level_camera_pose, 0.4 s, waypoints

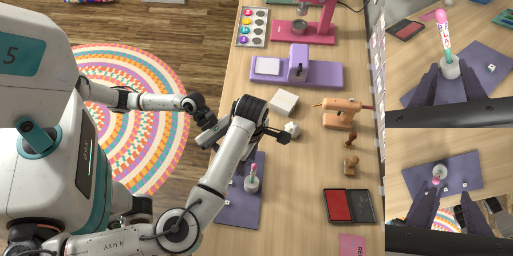R 74 896 452, 0 100 0, -55 0 -83, 47. L 71 1026 506, 56 51 -65, -75 0 -66, 40. Base. Camera 1111, -7 84 54, 100 9 0
R519724363500600500445500417047 L518757377556551435425500434040 B500500500

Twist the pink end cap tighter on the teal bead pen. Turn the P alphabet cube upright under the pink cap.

R524725366500600500477500403035 L522759372556551435425500434033
